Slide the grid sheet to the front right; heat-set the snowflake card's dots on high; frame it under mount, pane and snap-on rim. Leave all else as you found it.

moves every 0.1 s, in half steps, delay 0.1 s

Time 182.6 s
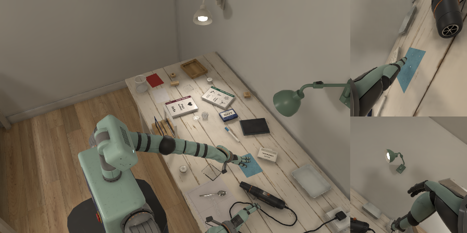C547 R546794388561564547560424526073t513497604i518582605m503582606e476796294 L549860488495597522403500477025t548413562i523379581m504372586e459789474

L466510503
L476506501t498499500
L490500500500500500500
Lt501500500
Lt501500500
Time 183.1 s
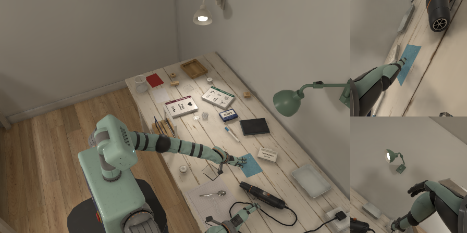C547 R546794388561564547560424526073t513497604i518582605m503582606e476796294 L545862488495597522403500477024t546412562i523379581m504372586e454794480

L496500500
L496512502
L498522502
L498516500t501500500
L498506498
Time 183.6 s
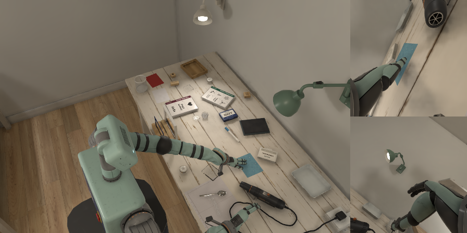C547 R546794388561564547560424526073t513497604i518582605m503582606e476796294 L545865488495597522403500477026t547413562i522378580m503371585e456794476

L496504500
Li501502502
Lt499500500i501503503
Lm502502502
Lt499500500i502504504
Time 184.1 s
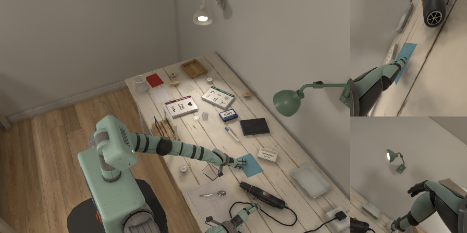C547 R546794388561564547560424526073t513497604i518582605m503582606e476796295 L545866488496597522403502477026t547413562i522378579m503370584e456793476

Lm502502503
L490500504i502504505
L480500511i502505506m502503503
L465502523m501502502
L451504534m500502502
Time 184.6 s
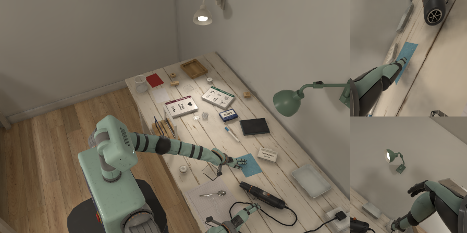C547 R546794388561564547560424526073t513497604i518582605m503582606e476796295 L542866490497597522403502477026t547413562i524378579m505370584e452797482

L443504542i500506506m500503504
L442504544500498506500i500506507m499504504
L442504544i499506507
L443506542i499506507m499504504
L443506542498498506500i499507507
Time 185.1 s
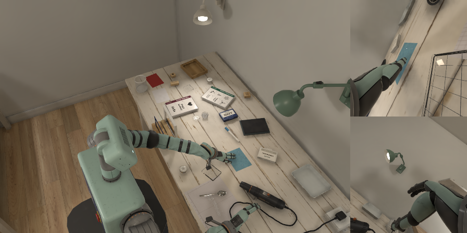C547 R546794388561564547560424526073t513497604i518582605m503582606e476796295 L528865501497597522403502477026t547413562i523378580m504371585e436804497

L440508544498496506500i499507508m499504505e455504540
L439508542
L439508540i499508508
L439508540i500508508
L437508536i500508508
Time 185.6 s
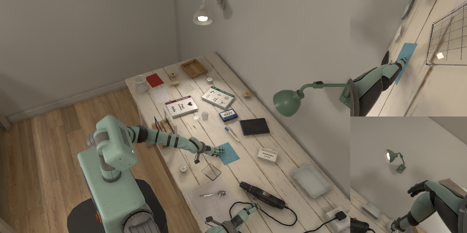C547 R546794388561564547560424526073t513497604i518582605m503582606e476796295 L513865511497597522403502476025t547413562i522379580m503371585e421805507

L435508534i500508508
L435508534
L433508532
L427508532i501508508
L425508529
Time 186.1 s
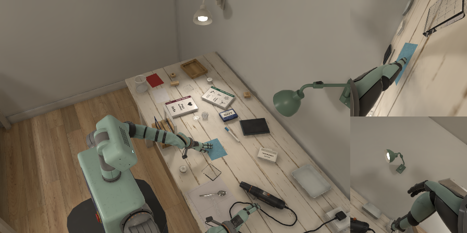C547 R546794388561564547560424526073t513497604i518582605m503582606e476796295 L496865519497597522403502476025t547413562i522379581m503371586e404804514

L427508524i501508509
L434508512m500504504
L440508500i501509509e462488511
L446508490
L454508488
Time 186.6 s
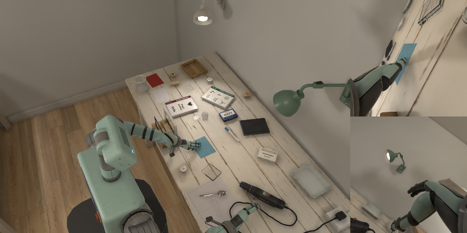C547 R546794388561564547560424526073t513497604i518582605m503582606e476796295 L481865521497597522403502476025t547413562i522379581m503372586e390801518

L466510491
L480508493m501503504
L488508498
Li503510509m502504504
L494508500m502503503
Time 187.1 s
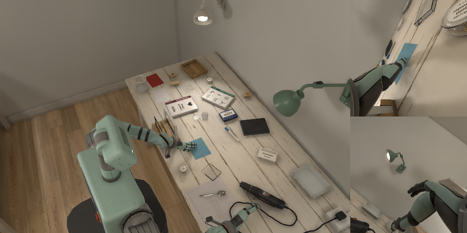C547 R546794388561564547560424526073t513497604i518582605m503582606e476796295 L477865520497597522403502475025t547413562i521379581m503371586e386801518

hold
Lm502504504
L490508498i503510510
L478508493
L464508487i503510510
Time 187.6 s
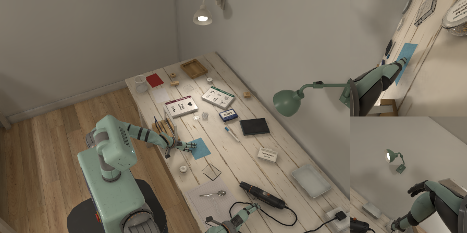C547 R546794388561564547560424526073t513497604i518582605m503582606e476796295 L476865519497598522403502475025t547413562i522379581m503371586e385801518

L451508482
L441508478
L439508478m502503504
L439510476
L439510476498498508500i503511510e464488499
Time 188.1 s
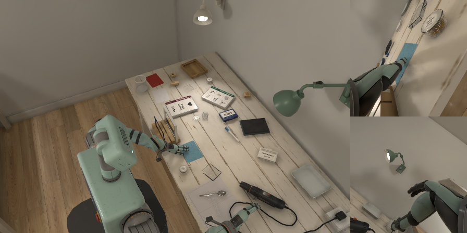C547 R546794388561564547560424526073t513497604i518582605m503582606e476796295 L462865514497597522403503475025t547413562i523379580m504371585e373800516

L439508478m501503503
L439508478m501502502
L439508476i502511511m501503502
L439510476m500504503
L439510478
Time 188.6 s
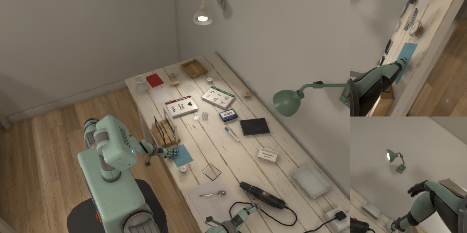C547 R546794388561564547560424526073t513497604i518582605m503582606e476796295 L447865507497598522403503474025t547413562i523379580m504371585e361796514

L439508476m501503503
L443508478m501502503
L455508484500500510500i501512512
L466508489i501513512
L480508493m501504505
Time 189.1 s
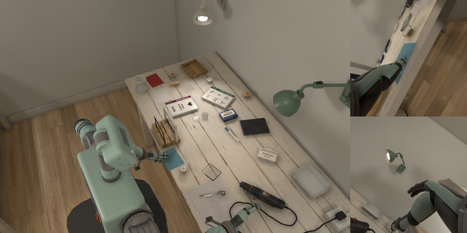C547 R546794388561564547560424526073t513497604i518582605m503582606e476796295 L436865502496597522403502474025t547413562i522378580m504371585e351792510

hold
hold
L492504502i502513512
L492500502
L494492502m501503503
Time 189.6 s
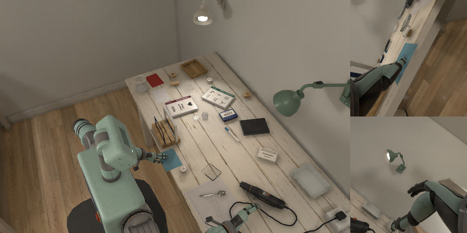C547 R546794388561564547560424526073t513497604i518582605m503582606e476796295 L435865502496597522403501474024t547413562i523380583m504372587e351792511

L496482500e507484516
L496468500i501509507m500500499e507476518
L496458500m499497497e503472518
L498458500i499495496m499497497
L500466500i498492494m499498498
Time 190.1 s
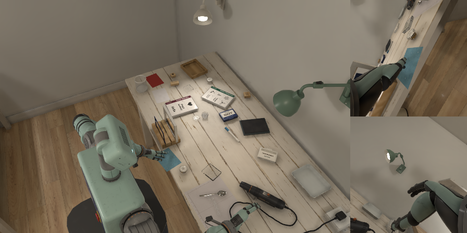C547 R546794389561564547560424526073t513497604i518582605m503582606e476796295 L434856502493597522403499474019t547413562i524390591m504372587e351785515

L500480498i498492493
Li499493493
L498498500
hold
hold
hold
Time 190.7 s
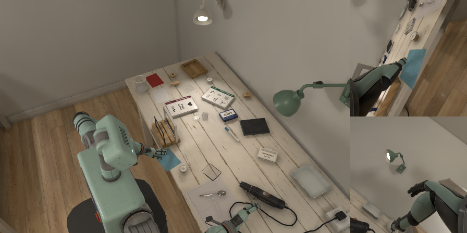C547 R546794388561564547560424526073t513497604i518582605m503582606e476796295 L434854502493597521403498474025t547413562i522380582m504372586e351784515

Lt503501501i500501501m500501501
Lt516516510i497508508m499515512
Lt518540525i493519516m499560517
Lt500564537i492523517m501585490
Lt464576533i494522514m502570466
Lt451561519i497515508m502533463
Lt464534505
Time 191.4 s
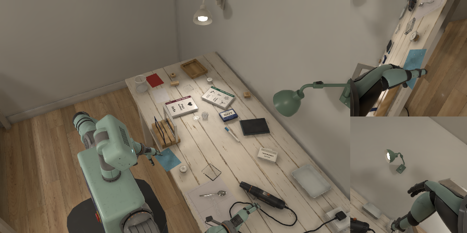C547 R546794388561564547560424526073t513497604i518582605m503582606e476796295 L434854502493597521403498474039t543484604i514405601m504460576e352784515

Lt484518497
Lt491508498m501500495
L498498498502502500500
L498498498504506502500
L500498496508510504500t499500500i500501500
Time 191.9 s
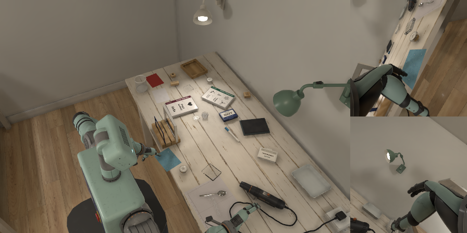C547 R546794388561564547560424526073t513497604i518582605m503582606e476796295 L434854502492597523403498476060t514510603i513411604m505463562e352784515

L500498494512512504500
L498498494514514504500t500499500i500501500
L498496494514516506500
L498498494514518506500t500498501i500502501
L500498494514518506500
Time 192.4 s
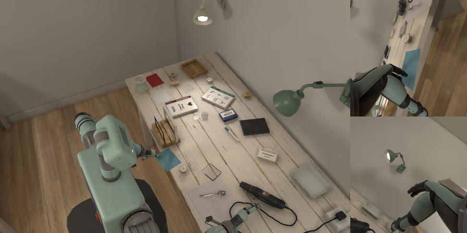C547 R546794388561564547560424526073t513497604i518582605m503582606e476796295 L434854501491593535401495488058t513509604i513412604m506463562e353786516

L500498494512516506500
L498498494512516506500
L498498494514516506500t500498500i500502500
L498498494514516506500
L498498494514516506500t500496501i500503501
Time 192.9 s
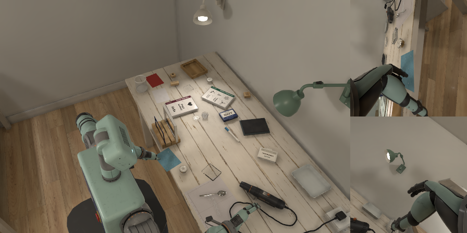C547 R546794388561564547560424526073t513497604i518582605m503582606e476796295 L434854500492587548401489504054t513506604i513416605m506463562e355787516

L498498494514516506500t500499500i499500500
L498498494514516506500t500499500i500501500
L498498494512516506500
L498498494512516506500
L498498496514516506500t500495501i500501500
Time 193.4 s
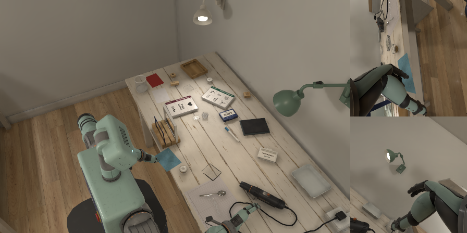C547 R546794388561564547560424526073t513497604i518582605m503582606e476796295 L434854499496580560403482517050t513504605i513420607m506463562e357789516

L498500494514516506500t500498500i500496499
L498500494514516506500
L498498496514516506500t500496501i500499500m500500499
L496498496514516506500t499500500i500500499m499500500e510498506
L496498494514516506500t500499500i500500499
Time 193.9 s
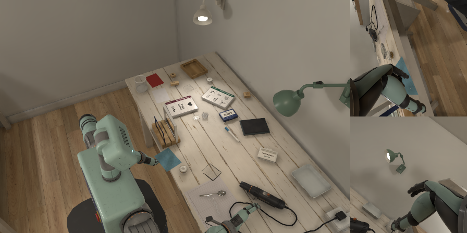C547 R546794388561564547560424526073t513497604i518582605m503582606e476796295 L434854498501571570408473529046t513500605i513420607m506463562e359790517

L498498494512516506500t500500499i500499499m500500501
L498498494512516506500i500497498
L498498496514516506500i500497498
L498500496514516506500t500499500i500497498
L498500494514516506500t500496500i500496499
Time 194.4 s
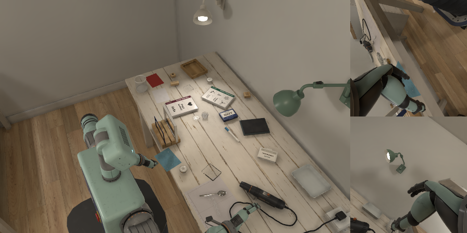C547 R546794388561564547560424526073t513497604i518582605m503582606e476796295 L434854497509562578416463539044t513500604i513423607m505463562e360791517

L496498494514516506500t500498500i500494498
L496498496512516506500i499497498
L496498496512516506500t500499500i500503498
L498500496514516506500t500496500i500497499m500500499
L498500496514516506500t499499500i500494498m499500500
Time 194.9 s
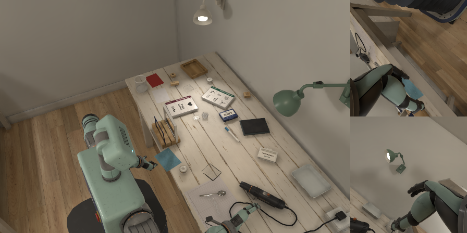C547 R546794388561564547560424526073t513497604i518582605m503582606e476796295 L434855496518552583425452546041t513497604i513424607m505463562e362791517

L496498494514516506500i500499499m500501500
L496498494516520507500t499500500m500500501
L496500494518524509500t500499500i500504500
L496500494522526511500i500505500
L496500494524528511500i500501500
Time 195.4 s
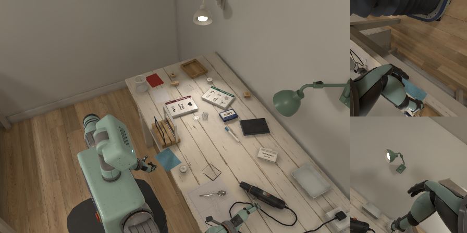C547 R546794388561564547560424526073t513497604i518582605m503582606e476796295 L434855495531540586439439551040t513495604i513423605m505463563e363791518

L496500494524528511500t500495500i500505500m500500498
L496500494522526511500t500498500i500503500m500500499
L496500496520524511500t500497500i500504500e514496508
L496498496520524511500t500499500i500501500
L498498496520524509500i500502500
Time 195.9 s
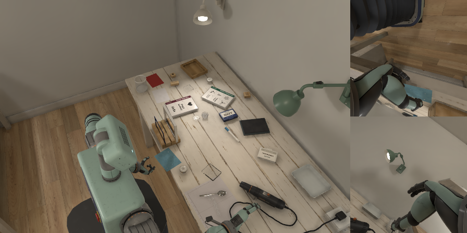C547 R546794388561564547560424526073t513497604i518582605m503582606e476796295 L434855493550526583459423549034t513492604i513428605m505463562e366791519

L498500496520524509500t500494500i500507500m500500499
L498500498520522509500t500499500i500501500m500500501
L496500498518522509500t500495500i500505500m500500499
L496500496518520509500t500501500i500499500m500500501
L498498498516520509500
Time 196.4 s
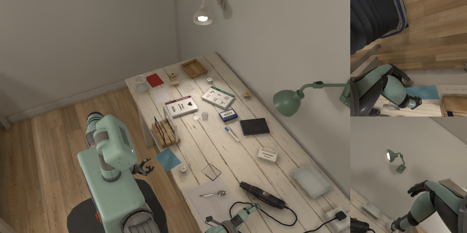C547 R546794388561564547560424526073t513497604i518582605m503582606e476796295 L434855492565517574477412541027t513488605i513433606m505463562e368790520

L498498498516520507500t500501500i500499500
L498500498516518507500
L500500498514516506500t500497500i500502500
L500500498514516506500t500493499i500507499m500500498
L498500498514516506500t500498500i500501500m500501500
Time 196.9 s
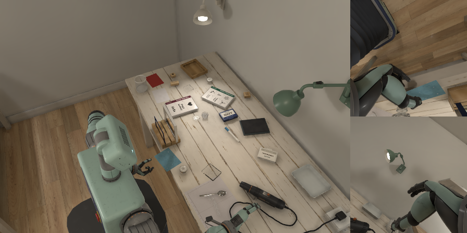C547 R546794388561564547560424526073t513497604i518582605m503582606e476796295 L434856491577511563489405530027t513488605i513433606m505463562e370789522

L498500498512516506500i500499500m500500501
L500498498512514506500i500499500m500500501
L500498500512512504500e514496506
L500500500510512504500t500498500i500503500
L500500498508512504500t500493499i500506499m500500498
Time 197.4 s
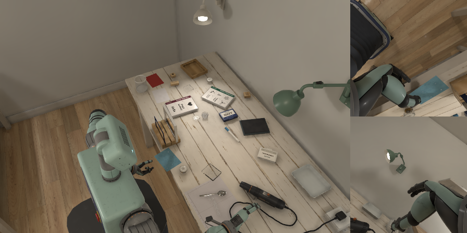C547 R546794388561564547560424526073t513497604i518582605m503582606e476796295 L435856491584509553498402520024t512486605i513435605m505464563e372788523

L500500500508510504500t500498500i500501500m500500499
L500500500508510504500m500500501
L502500500508510504500t500499500i500501500m500500501
L502498500508508502500t501494499i501506499m500500499
L500498500506506502500t500499500i500501500m500499500
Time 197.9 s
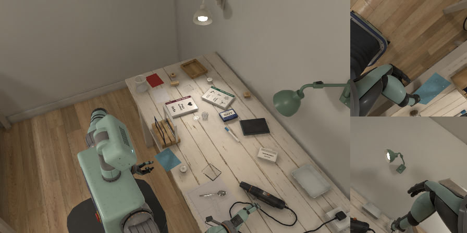C547 R546794388561564547560424526073t513497604i518582605m503582606e476796295 L435857490589509545504401512019t512483604i513438605m505464562e374787524

L500500500506506502500t500496500i500503500m500500499
L502500500506506502500t500502501i499499501m500500501
L502500500504506502500t500498500i500502500
L502500500502504502500t500501500i499500500
L502500502502502502500
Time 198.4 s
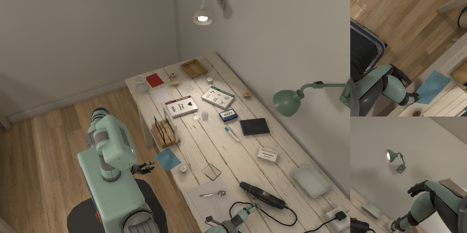C547 R546794388561564547560424526073t513497604i518582605m503582606e476796295 L436857490591509540506400507015t513480604i513441605m505464562e375787524

L502500502502502500500
L502500500502502500500
L506504504
L514512508
L518514509
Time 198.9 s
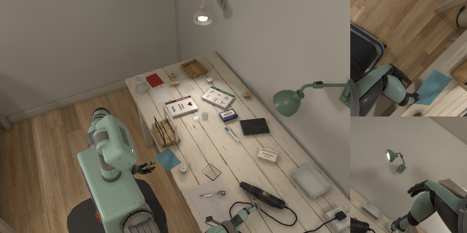C547 R546794388561564547560424526073t513497604i518582605m503582606e476796295 L438859491592509539507400505016t513481604i512441605m505464562e377788524

L514510508
L508504504
hold
L500498500
L498498500
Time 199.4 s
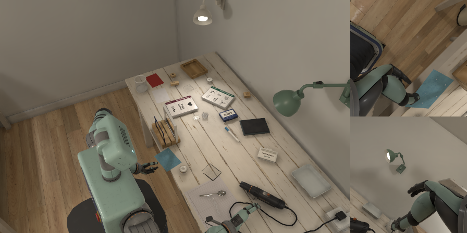C547 R546794388561564547560424526073t513497604i518582605m503582606e476796295 L441861493592509539507400506016t513481604i512441605m505464562e378789524

hold
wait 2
L504498502
L510498506
L516498511500502500500
L520498513
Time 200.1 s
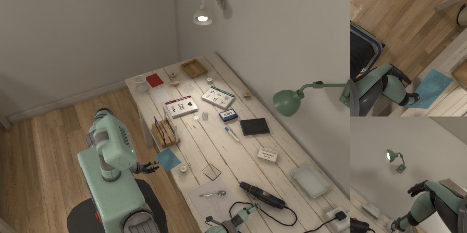C547 R546794388561564547560424526073t513497604i518582605m503582606e476796295 L443862494592509539507400506016t513481604i512441605m505464562e379788525

L522498515
L522498515502500500500
L516498511
L512498506
hold
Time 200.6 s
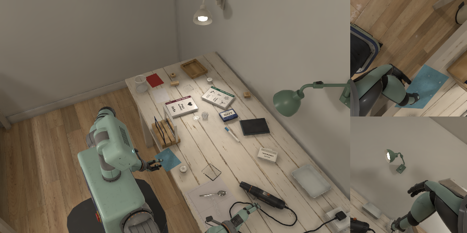C547 R546794388561564547560424526073t513497604i518582605m503582606e476796295 L448862498592509539507400505016t513481604i512441605m505464562e382787526

hold
Lt500497500i500502500
Lt500495500i500504500
hold
Lt500496500i500504500
Lt500496500i501504500
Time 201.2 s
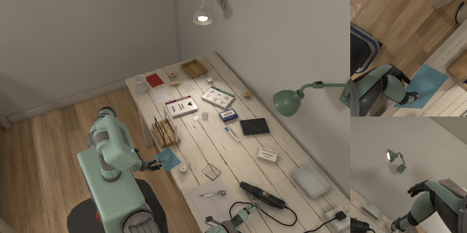C547 R546794388561564547560424526073t513497604i518582605m503582606e476796295 L448862498592509539507400505010t513476604i512444605m505464562e382787526

Li501504500
Lt500496500i501504500
Lt500496500i500504500
Lt500496500i500504500
Lt500496500i500504500
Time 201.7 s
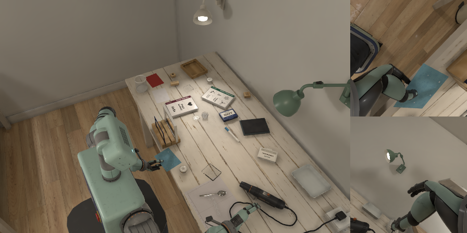C547 R546794388561564547560424526073t513497604i518582605m503582606e476796295 L448862498592509539507400505002t513471604i513450605m505463562e382787526

Lt499496500i500504500
Lt500496500i501505500
Lt500496500i501505500
Lt500499500i500503500
Lt501494498i501506498m500500499
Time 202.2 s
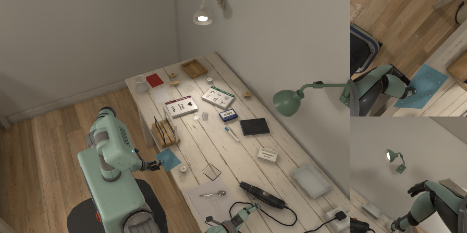C547 R546794388561564547560424526073t513497604i518582605m503582606e476796295 L448862498592509539507400505000t513467605i514455606m505463562e382787526

Lt501490497i501509497m500500497
hold
Lm500500497
Lm500500497
hold
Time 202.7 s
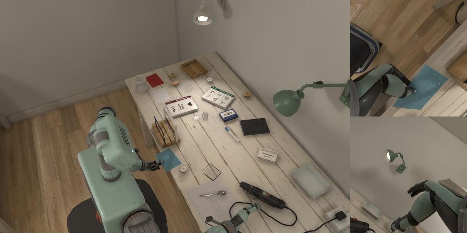C547 R546794388561564547560424526073t513497604i518582605m503582606e476796295 L448862498592509539507400505000t512466605i514455606m505463559e382787526

L498496500m500500497
L498490500
L498484498m500500498
L498474498498500502500m500499498
L496462498496500506500
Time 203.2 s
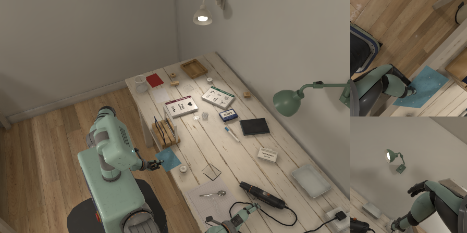C547 R546794388561564547560424526073t513497604i518582605m503582606e476796295 L448860498592509539508400505000t512466605i514455606m505463555e382785527

L492450496492502512500
L490444494490502514500e503444520
L492452494492500512500
L494464496494500510500
L496480498
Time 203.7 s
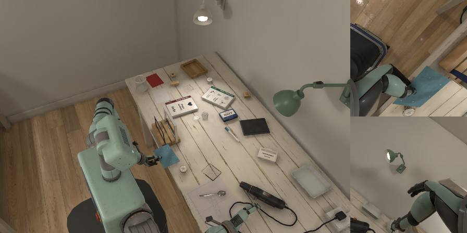C547 R546794388561564547560424526073t513497604i518582605m503582606e476796295 L447848496590522537519403513000t512466605i514455606m505462554e382773531

hold
hold
hold
L522488501500498500500
L546476504498498502500
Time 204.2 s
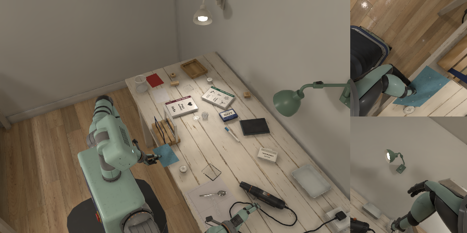C547 R546794388561564547560424526073t513497604i518582605m503582606e476796295 L447847496590524537520403514000t512466605i514455606m505462554e383772531

L568468504498498504500
L584460507498496504500
L590454511496496504500
L585452517496496504500
L577446523496494504500
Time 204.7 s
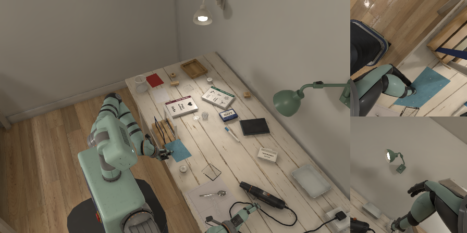C547 R546794389561564547560424526073t513497604i518582605m503582606e476796295 L468837499588528539523404517000t512466605i514455606m505462554e398767533

L571442532496492504500
L565438540496492506500
L560432548494492508500
L556432554492490508500
L552434560492490508500
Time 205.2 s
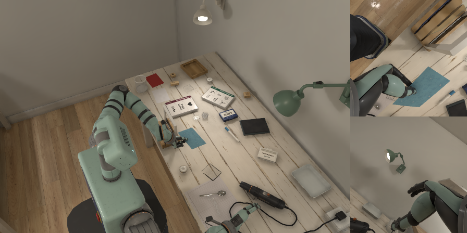C547 R546794388561564547560424526073t513497604i518582605m503582606e476796295 L487821510583535543527407524000t512466605i514455606m505462554e406753533

L548442566494490508500
L544450572494490508500
L535460575494490508500
L529468581494490508500
L527474587494490508500
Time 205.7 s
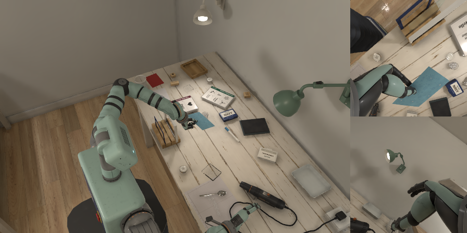C547 R546794388561564547560424526073t513497604i518582605m503582606e476796294 L500808530576544548531411533000t512466605i514455606m505462554e410746533

L525478587494490508500
L518484571496492506500
L510488548498494502500
L503492524e512494496
L498496506500500500500e506494498
